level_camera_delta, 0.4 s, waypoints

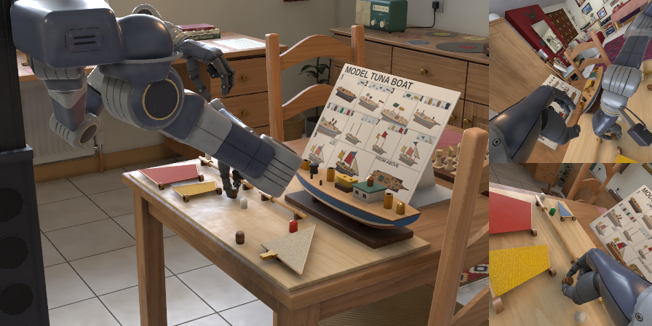R -31 621 1625, 0 100 0, 48 0 88, 6, tips 15 31 124, 16 61 125, 7 43 71, -10 40 63, -21 39 57. L -69 388 1659, 32 94 -11, -89 34 30, 30, tips 15 -24 124, 24 -70 125, 7 -70 126, -10 -40 66, -21 -39 59. Base. Camera 651, 0 32 95, 100 1 0

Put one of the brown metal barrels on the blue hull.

R500490499500500500494t501506498i501494498m500500496r500501497l500502496 L500500500500500500499t500499500i500500500m500500500r500500500l500500500 B500500500
